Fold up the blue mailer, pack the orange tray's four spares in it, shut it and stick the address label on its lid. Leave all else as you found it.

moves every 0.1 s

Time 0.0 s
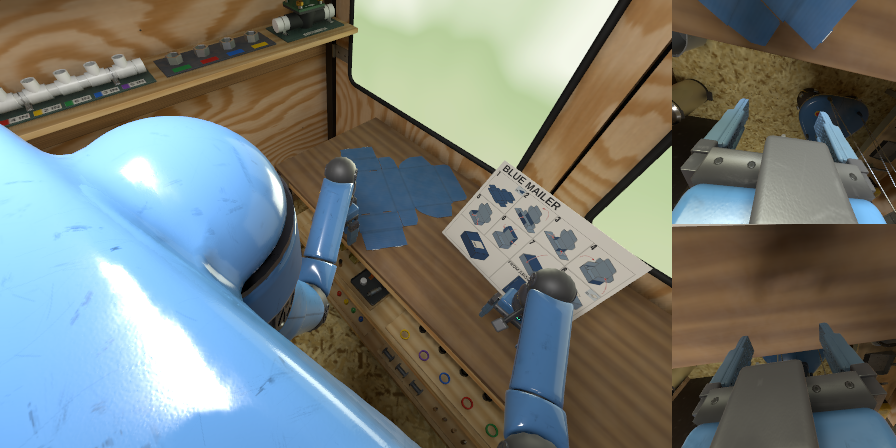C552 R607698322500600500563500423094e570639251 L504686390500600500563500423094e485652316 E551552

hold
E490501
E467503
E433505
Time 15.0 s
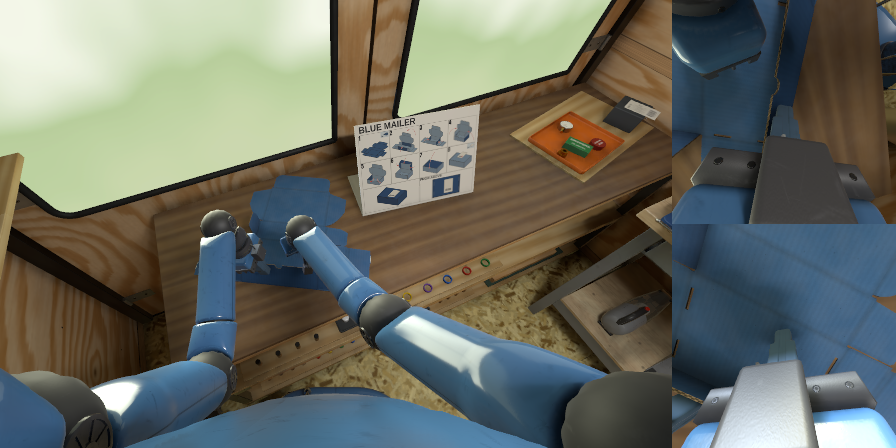C556 R469716374483594531587500550000e524638294 L450706350529596497491499400000e444653273 E500556

L499511510
hold
hold
hold
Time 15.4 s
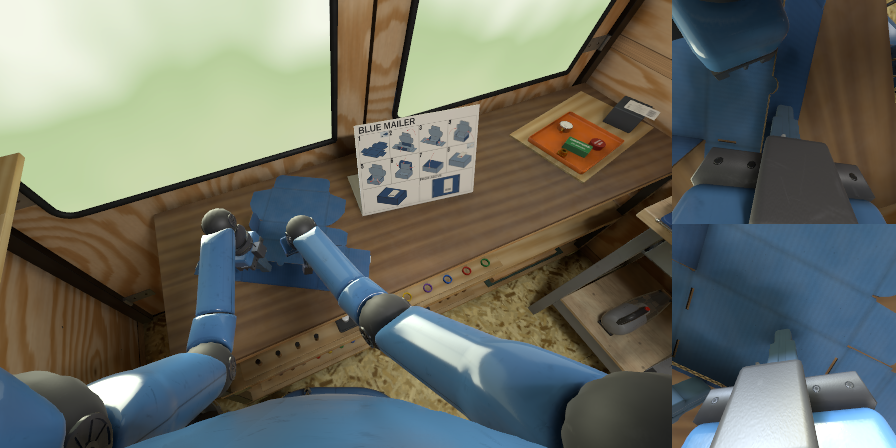C556 R469716375482593531587500550000e523638294 L450708352531595496490499400000e443652276 E500556

hold
hold
hold
L497489499500500503540
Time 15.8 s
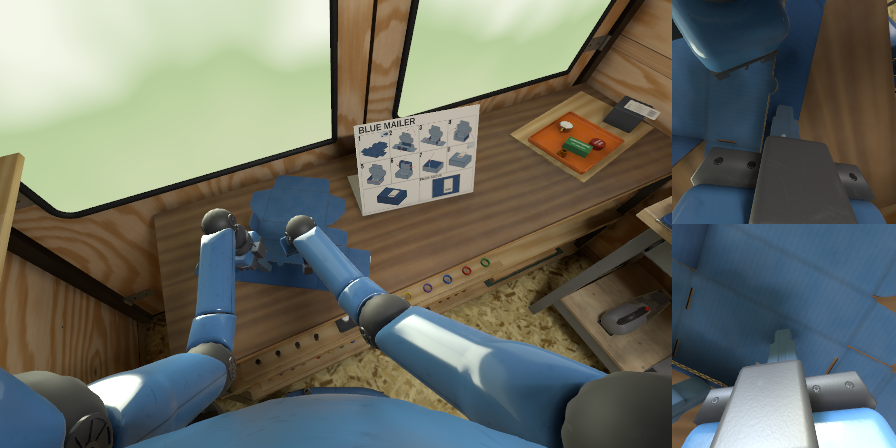C556 R469716375483593531587500550000e523638294 L450708352531595497490500400000e443652276 E500556

L495475495499500506540
L495470489500500505540
L497474483500500502540
L497485477500500500540
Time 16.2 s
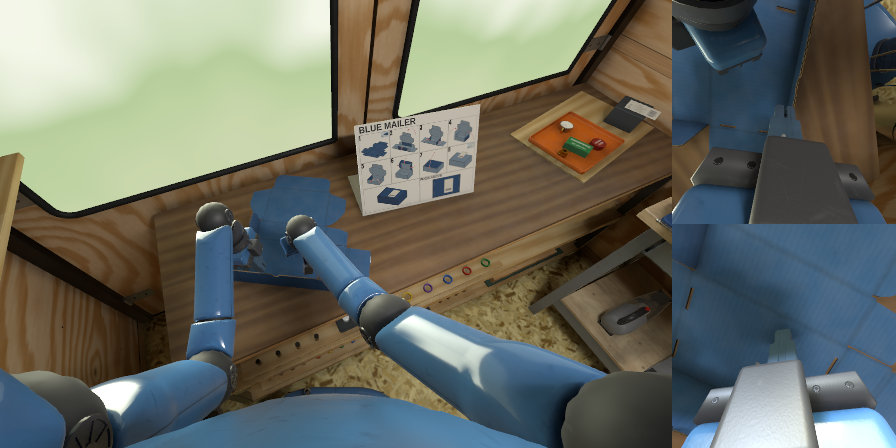C556 R469716374483594531587500550000e524638294 L449697347525597496491499400010e444654271 E500556

L497497476499500500540
L498502485499500500536
hold
hold
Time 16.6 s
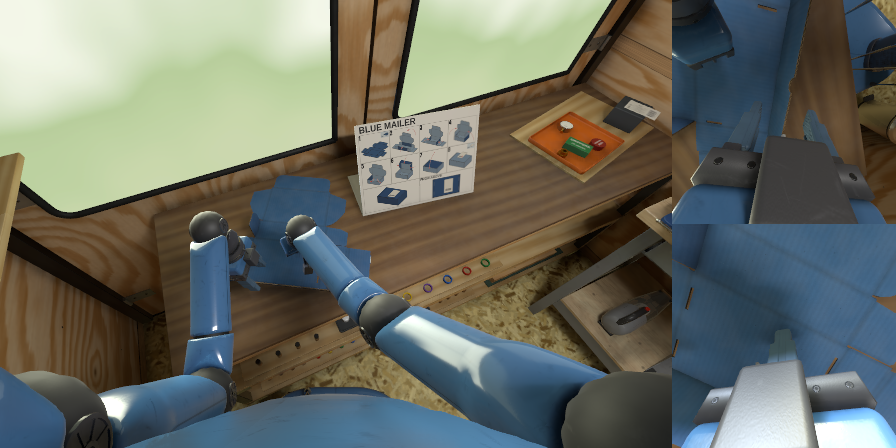C556 R469716374483594531587500550000e524638294 L448696340526597496491499400061e445655265 E500556

L500500501
L500503501
L498520503500501500500
L497537505500502500500
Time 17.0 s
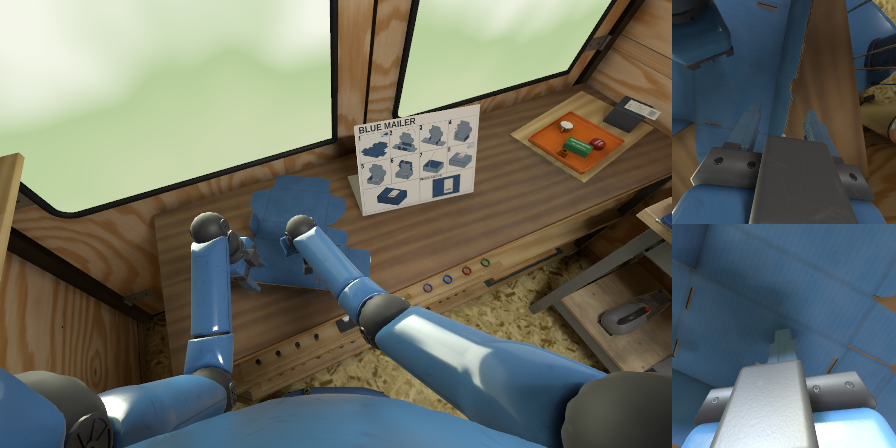C556 R469716374483594531587500550000e524638294 L448697341525597496490499400061e445655265 E500556

L498542506
L500537508
L501523517
L502509525
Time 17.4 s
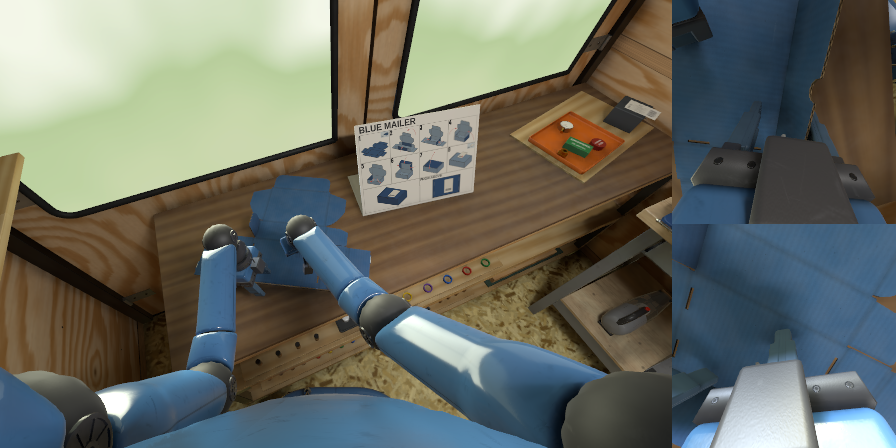C556 R469716374483594531587500550000e524638294 L448714345526597495489498401061e444654269 E500556

L502502521
R501509496 L501503511
R501505496 L500507505
R501502496 L500510502
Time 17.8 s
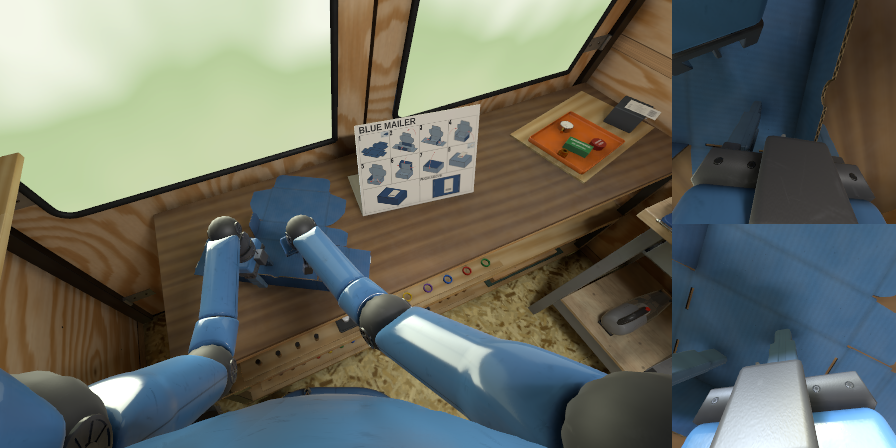C556 R469716374483594531587500550000e524639293 L448716351525597495489498401061e444653274 E500556

R501501497 L500507500
hold
hold
R500501501
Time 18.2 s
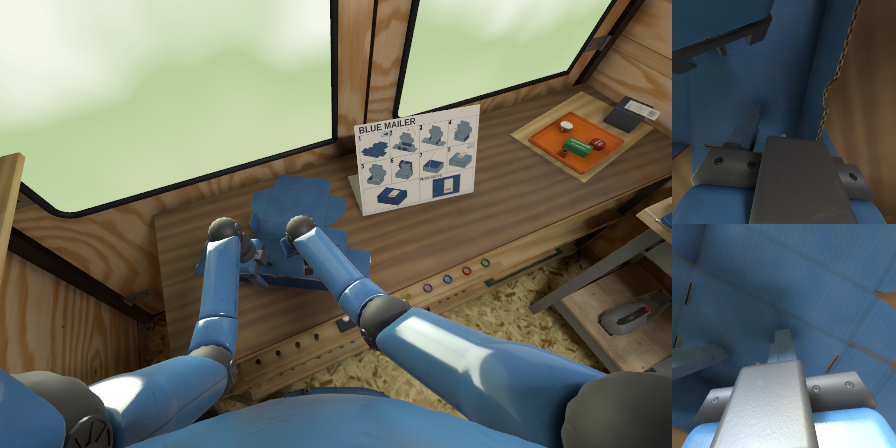C556 R470716373483594530587500550000e524639294 L448716351525597497489500401060e444653275 E500556

hold
R502499501
R515488502500502500500
R528478504500505500500
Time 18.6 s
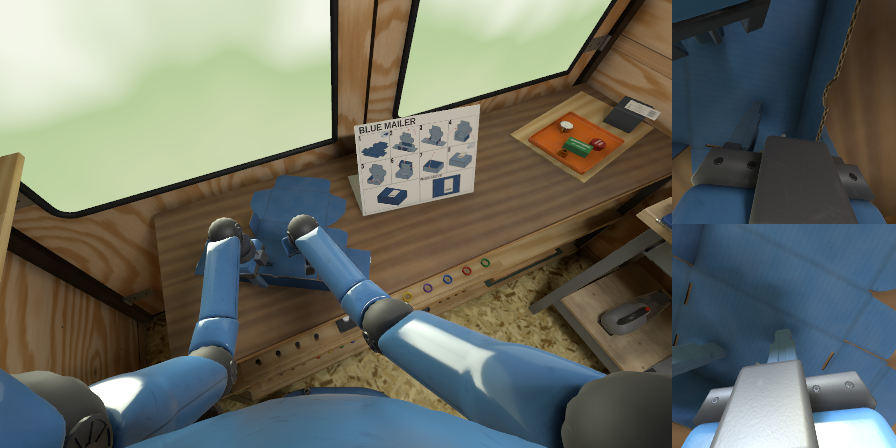C556 R473713373483594530587500549000e526641292 L449716351525597497489500401060e444653274 E500556

R535484506499510500500
R537495509499514500500
R536503511499515500500 L500506500
R534505511499515499500
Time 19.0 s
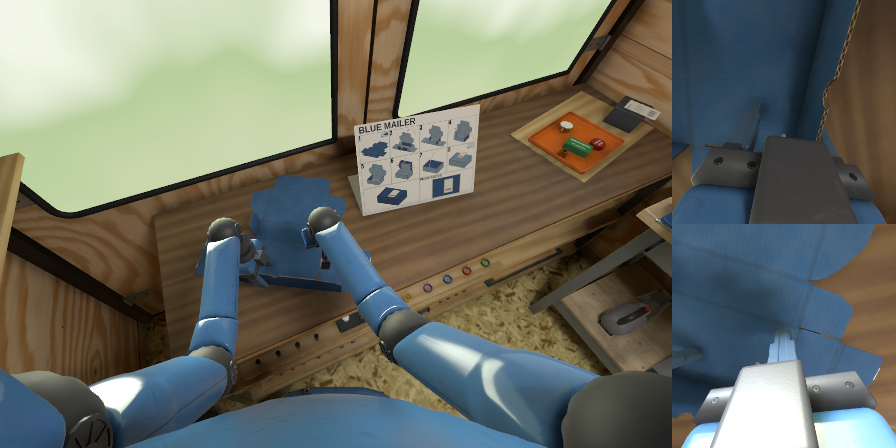C556 R488709376489594532595501532000e533645289 L448716351525597497489500401060e444653274 E500556

R534506511499516499500
R534506511499516499500
R534506510499516500500
R533505510499516500500
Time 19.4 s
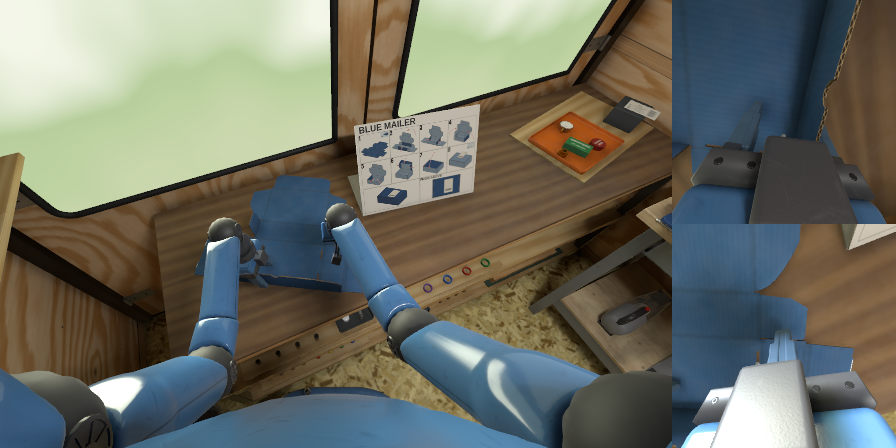C556 R503712381497595532600501508000e537645290 L448716351525597497489500401060e444653274 E500556

R532506510499515499500
R528506509499513499500
R512510506499508500500
R497513504
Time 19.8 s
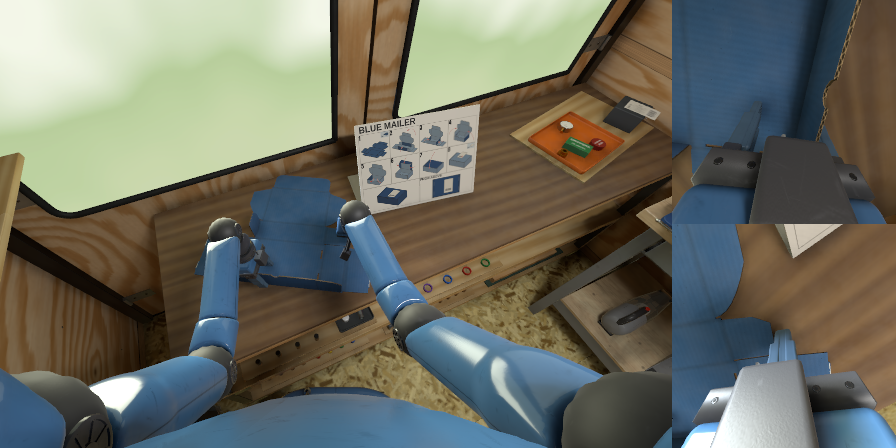C556 R514715384503595530599500489000e539644293 L448716351525597497489500401060e444653274 E500556

R489509503
R488503502
R491498502
R492494501
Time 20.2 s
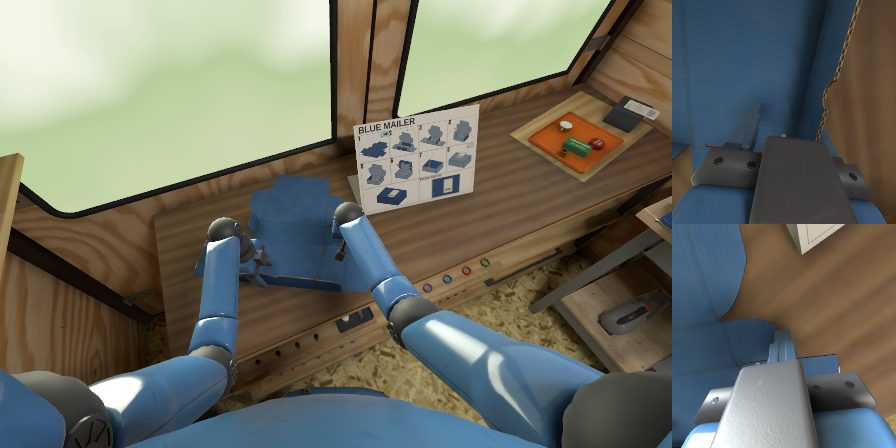C556 R511717385504595531599500489000e537643295 L448716351525597497489500401060e444653274 E500556

R492490500
R491487500500500501500
R489484500
R486482501
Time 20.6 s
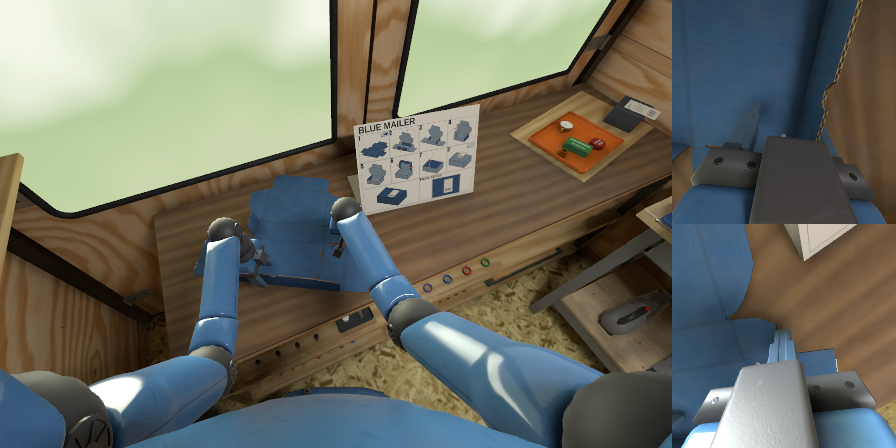C556 R509711385505595531599499488000e537643294 L448716351525597497490500401060e444653274 E500556

R481481501500499504500
R475481502500499507500
R468488503500499510500
R463496503501500512500
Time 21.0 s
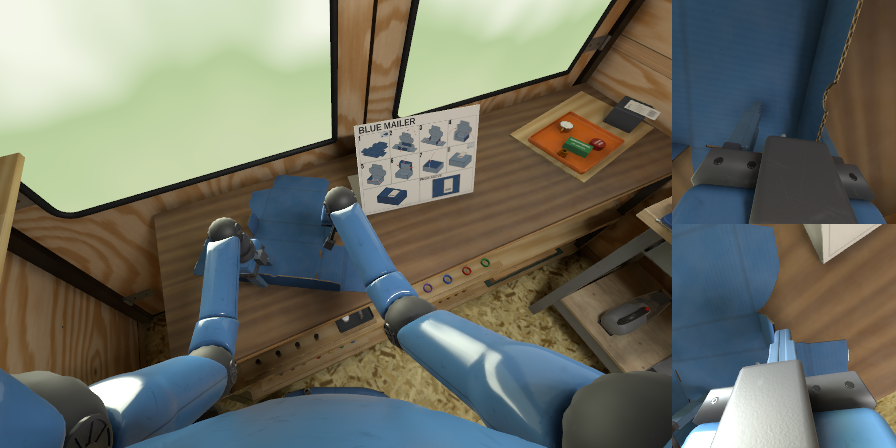C556 R502703386498595531599505489000e535642295 L448716352525597497490500401061e444653275 E500556

R463503505501500513500
R465510505501500514500
R469518505502500514500
R474523503502500514500
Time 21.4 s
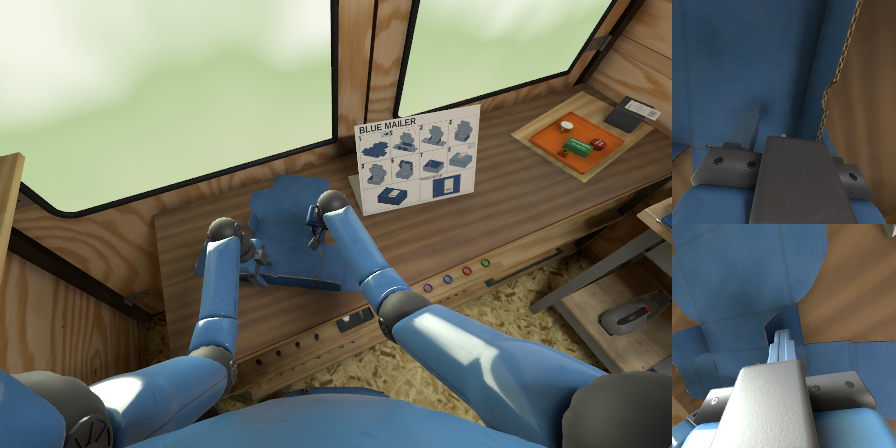C556 R486706387478592534596527489000e533640297 L448716351525597497489500401061e444653274 E500556

R482521502501500511500
R490516502501500506500
R496510502501499503500
R498507501
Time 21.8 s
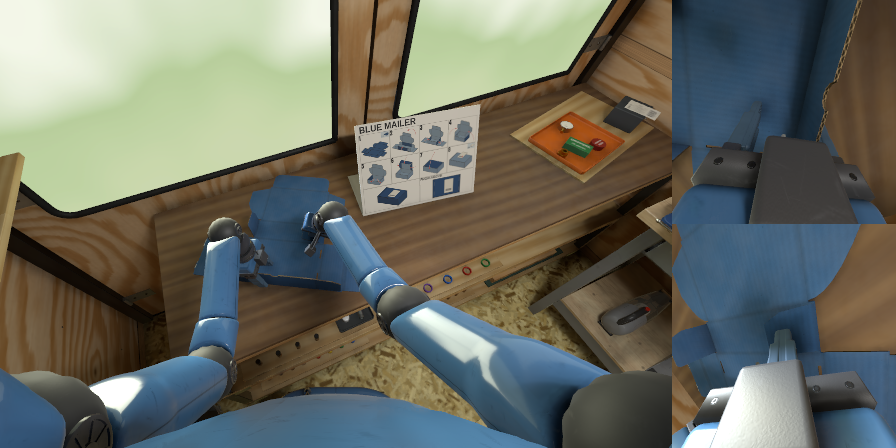C556 R480713388468588535592537490000e532639298 L448716351525597497489500401061e444653274 E500556

hold
hold
hold
hold
hold
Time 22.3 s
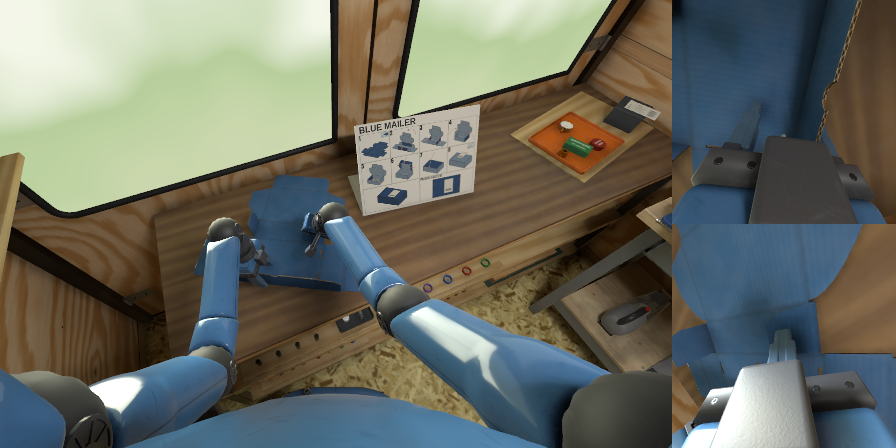C556 R480714388468588535592538490000e532639299 L448716351525597497489500401060e444653274 E500556

R500502501
R500503502
hold
hold
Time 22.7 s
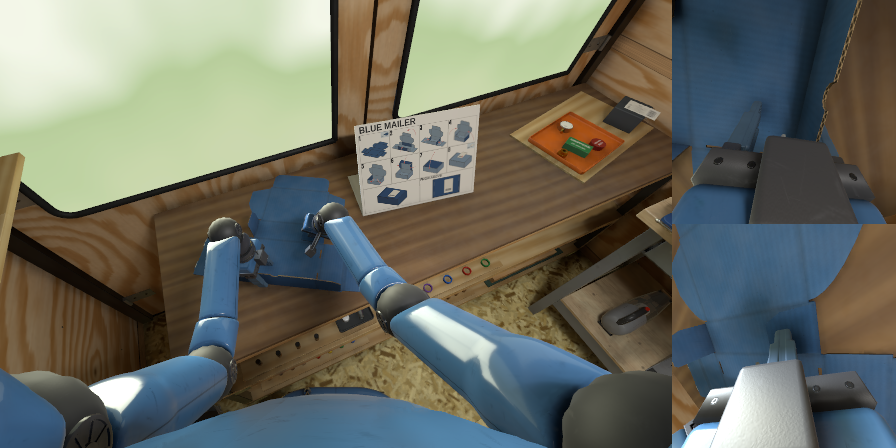C556 R480714388468588535592538490000e532638299 L448716352525597497489500401061e444653275 E500556

R499475499499500496500
R499451493498496493500
R504454475495483490500
R512471457492469487500
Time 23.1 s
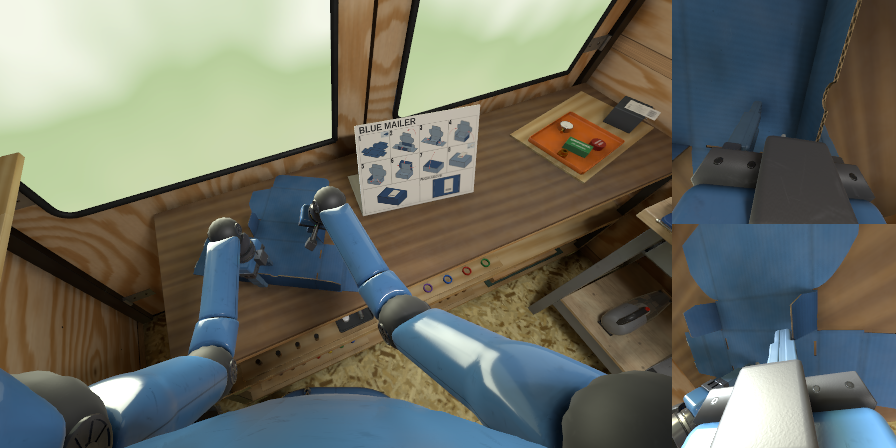C556 R482698380473593525596526505000e533641295 L448716351525597497489500401060e444653274 E500556

R517484447490461486500
R520491443490457486500
R519496441493455487500
R518500441497454488500
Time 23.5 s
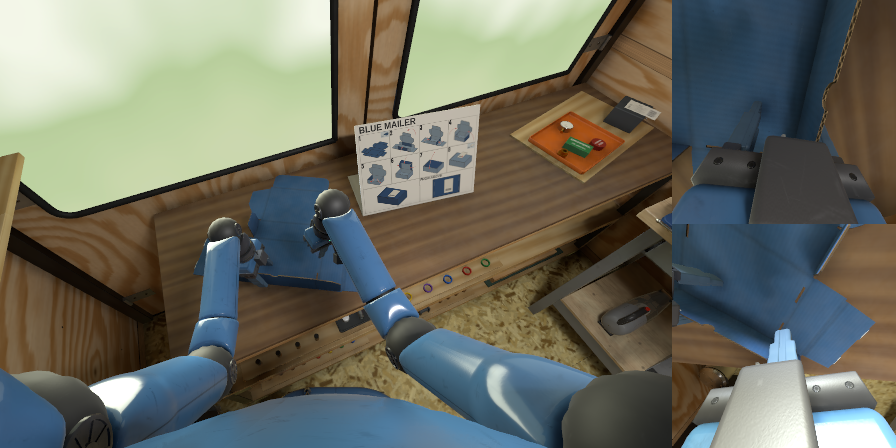C556 R490694355485599502578511562000e536647286 L448716351525597497489500401060e444653274 E500556

R517503441500454489500
R516506443502455490500
R514519453502460492500
R511533465501466494500
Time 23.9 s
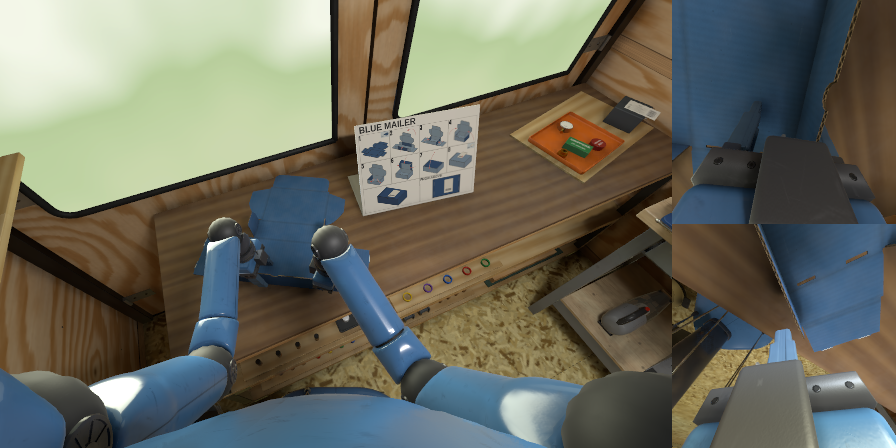C556 R497700332498600500527500596000e542653269 L448716352525597497489500401061e444653275 E500556

R506541481500478497500
R502542497500489499500
R502529515500496502500
R504513528500499504500
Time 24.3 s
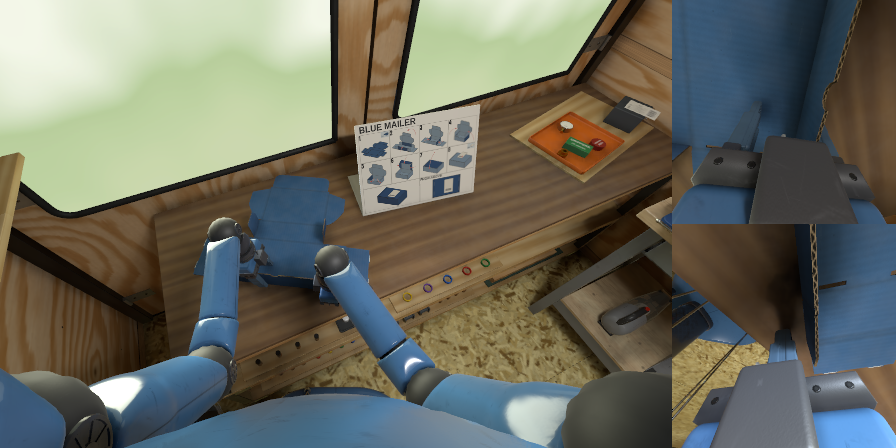C556 R498714331499600500511500599000e544654266 L448716351525597497489500401061e444653274 E500556

R504503530501500506500
R503501525501500508500
R499500525501500509500
R492500527501500509500
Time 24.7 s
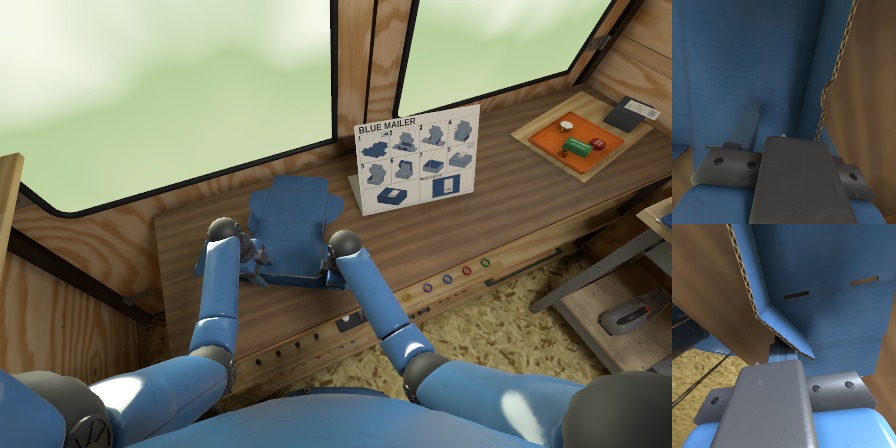C556 R498715345486599501511500599000e543653272 L448716351525597498489500401061e444653274 E500556

R482500526501500509500
R474500522501500509500
R470500515502501509500
R469500506502501509500
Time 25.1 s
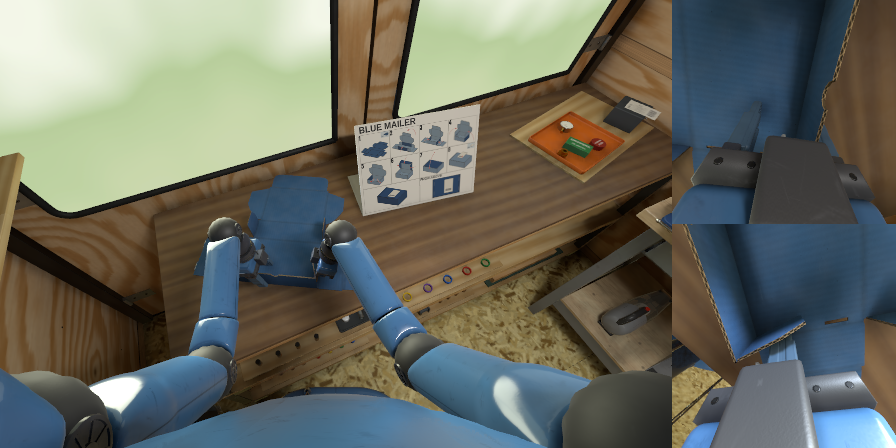C556 R487715352473596503511500599000e540650280 L448716351525597498489500401061e444653274 E500556

R470500496501500506500
R472500489
R479500485
R487500486
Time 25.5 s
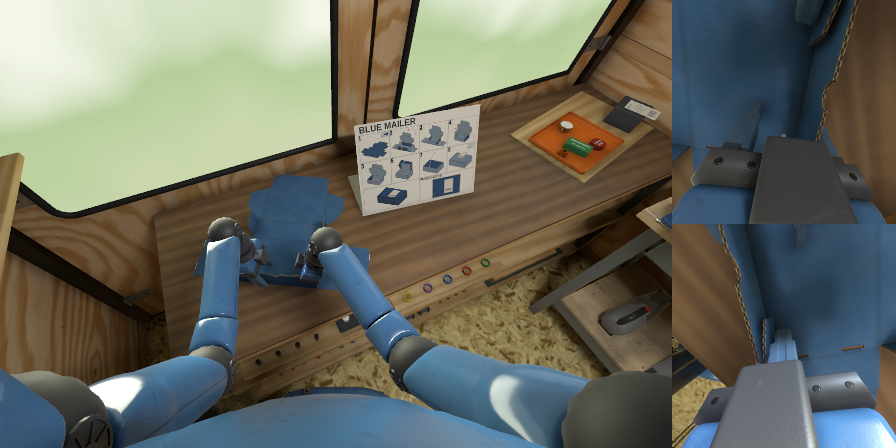C556 R477714347469595504511499599000e537650279 L448716351525597497489500401062e444653274 E500556

R493501491
R497502495
hold
hold
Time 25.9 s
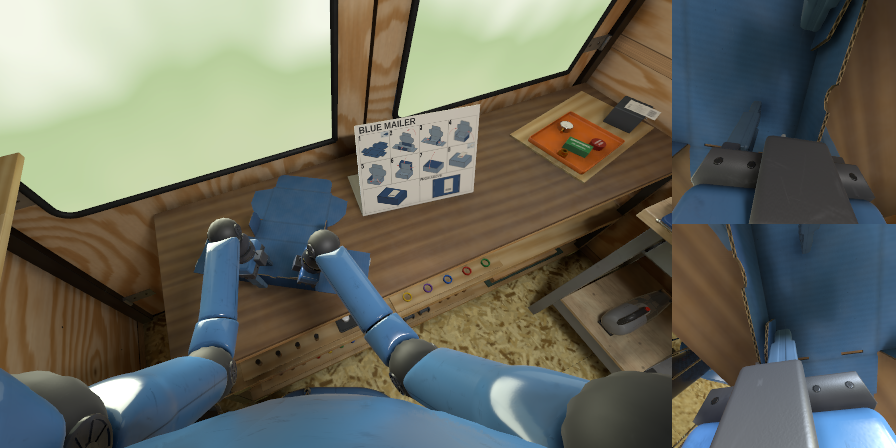C556 R475714346469595504511499599000e537650277 L448716351525597497489500401062e444653274 E500556

R503483511499500498540 L502507500
R508464523499500496540 L502508500
R514456527499501490540 L501509499
R520462526499502485540 L501510499
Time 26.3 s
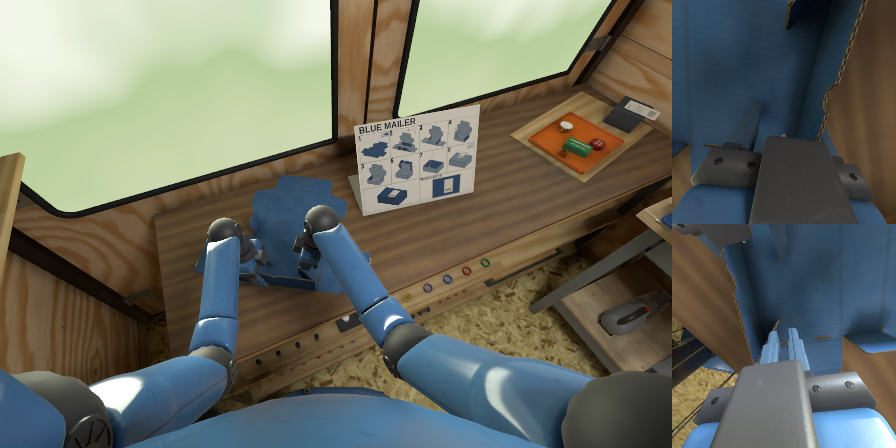C556 R480699355479598504512499599021e534647284 L448716352525597498489501401060e444653275 E500556

R522477538503502485540
R521494550507501487540
R520503556509501489540
R519508556510501491530
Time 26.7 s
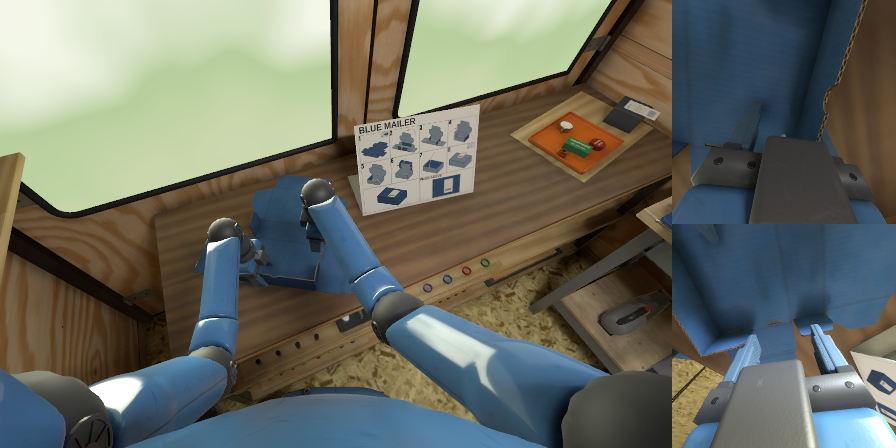C556 R489696375497599514513486598079e529640296 L448716352525597498489501401060e444653274 E500556

R515520546508501493500
R510532533505500495500
R505536517
R501532504
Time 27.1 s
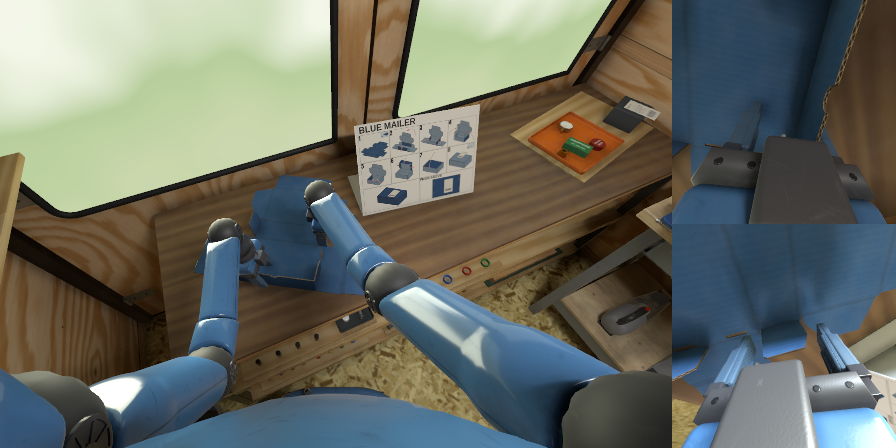C556 R492707386503598520513480597087e526631306 L448716352525597498489501401060e444653274 E500556

R499519494
R498506490500500500500
R498497490498500500500
R498493491495500501500
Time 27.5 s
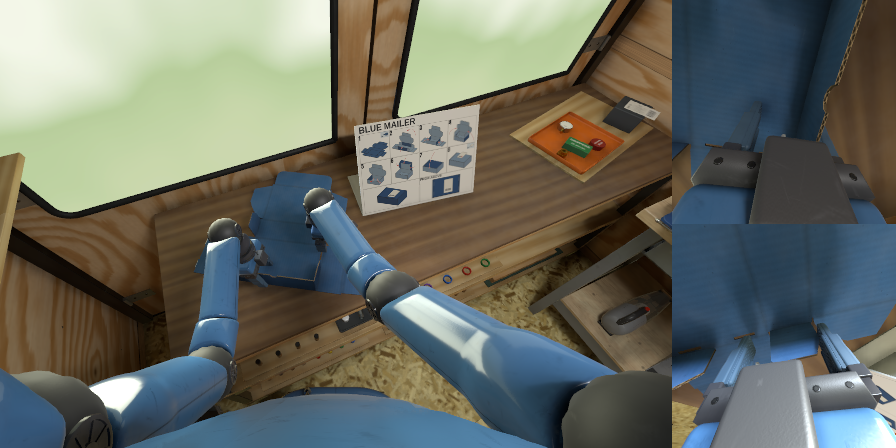C556 R492709383502598519513481597089e526633303 L448716352525597498489501401060e444653274 E500556

R498491490494500501500
R498489487493500500500
R498489484491500501500
R498490482490500501500
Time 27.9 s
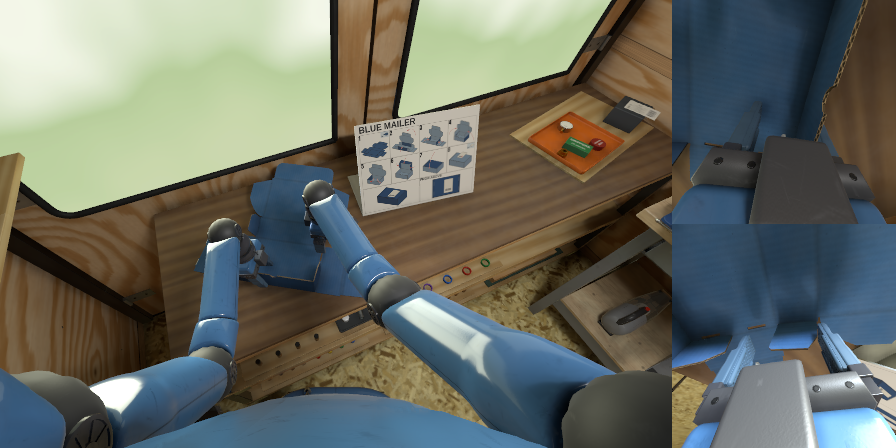C556 R491703378501599511513489599090e527635302 L448716351525597498489501401060e444653274 E500556

R497492480490500501500
R497494479491500501500
R497498479493500500500
R497501479495500500500
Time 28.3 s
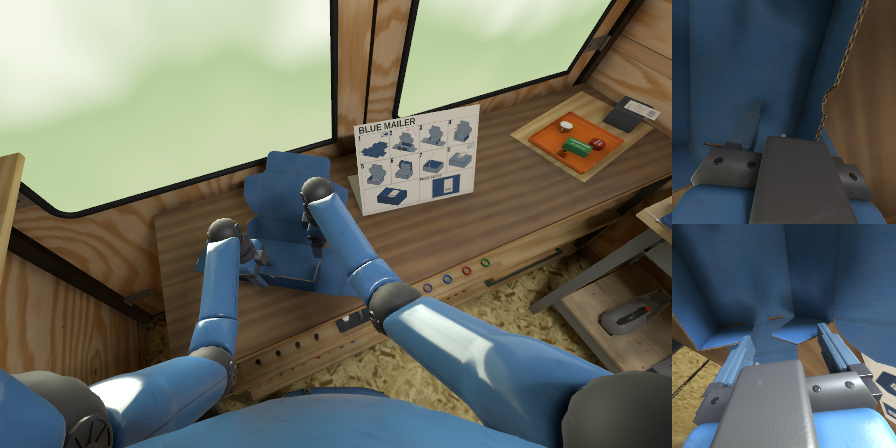C556 R490699370500600503513497599089e528637299 L448716352525597498489501401060e444653274 E500556

R497504480
R497507480
R498509481
R498510483
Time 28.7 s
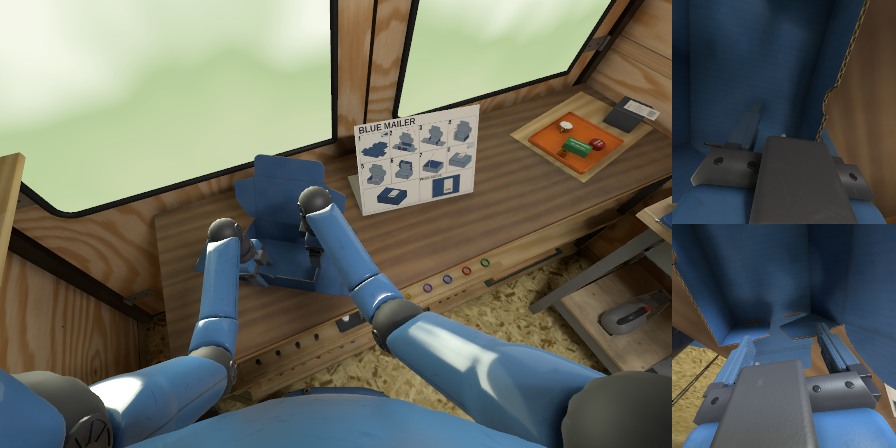C556 R489699363500600503513497599088e529641293 L448716352525597498489501401060e444653275 E500556

R498510485495500500500
R499509488494500500500
R500510493
R500511498
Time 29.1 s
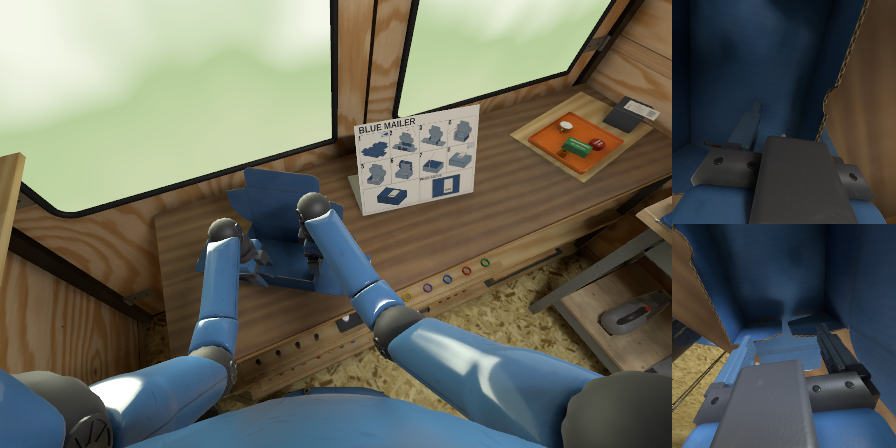C556 R488700358500600500513500599087e530643291 L448716352525597498489501401060e444653275 E500556

R500511500
hold
hold
hold
R501510502497499500495 L497489488497503499460
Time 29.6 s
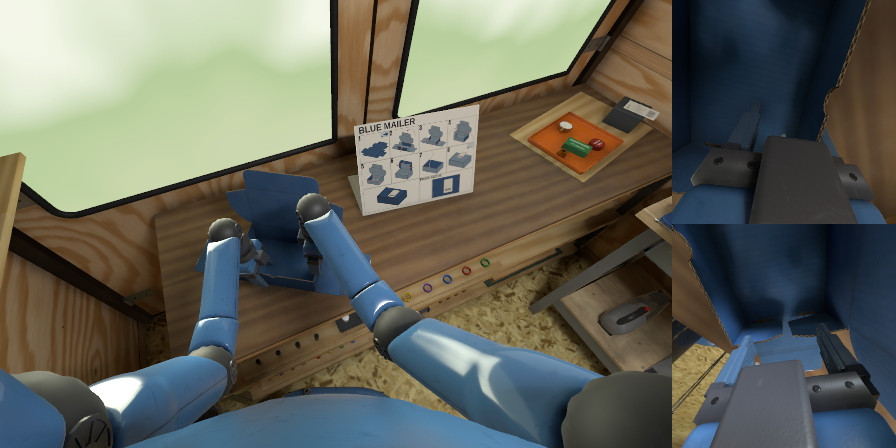C556 R488700358500600501514499599086e530643291 L448716352525597498489501401061e444653275 E500556

L493468478497506499460
R501510500 L494452483498504500460
R501509498 L493451490498501501500
L476469493500500505460
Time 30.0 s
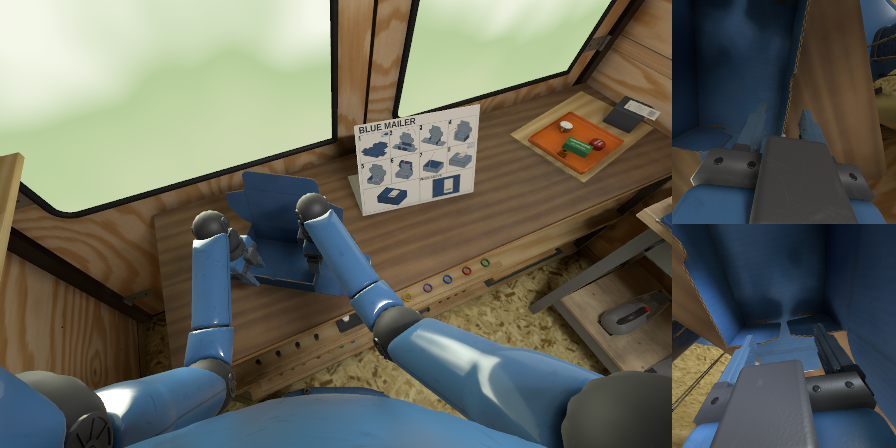C556 R488700358500600501513499599080e530643290 L445699344525597495484499401040e444654269 E500556

R501509497 L455490494501500510460
L445500494502500513500
L445502494502500513500
L453514495502500511500
